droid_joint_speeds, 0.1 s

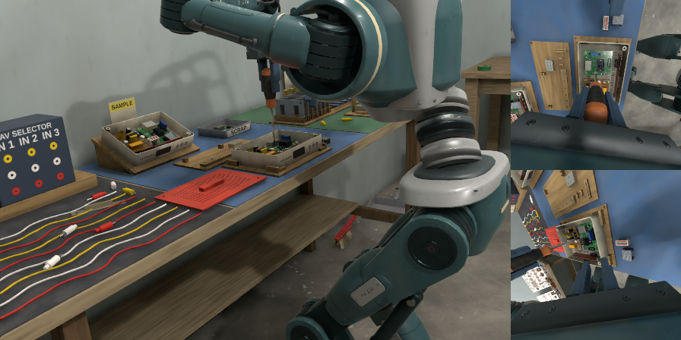R joints 92 80 -97 127 -60 57 -144, 344 -187 118, 0 67 -75, -1 -75 -67, 20. L joints 107 10 -91 98 -73 89 -13, 373 -38 179, -1 0 -100, -98 19 1, 29. Torso joints 291. Base. Camera -381 975 376, 60 -74 -31, -79 -61 -8

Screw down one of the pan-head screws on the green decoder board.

[0.00, -0.01, 0.00, 0.00, 0.00, 0.00, 0.00, 0.82, 0.14, -0.02, -0.17, -0.05, 0.15, -0.14, 2.16, 1.00, 0.000, 0.000, 0.000, 0.00]
